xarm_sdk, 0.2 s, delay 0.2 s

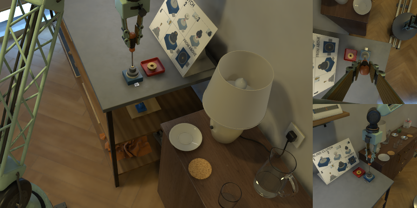R 648 560 251, 0 5 -100, -100 -6 0, 32. Camera 251 -539 1266, 27 56 -78, 92 -39 4
arm.set_servo_cartesian([647.8, 560.2, 251.3, -179.8, 2.9, -86.4])
arm.set_gripper_position(153)

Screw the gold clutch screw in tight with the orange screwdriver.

arm.set_servo_cartesian([645.5, 561.4, 248.2, -180.0, 3.0, -122.3])
arm.set_gripper_position(0)
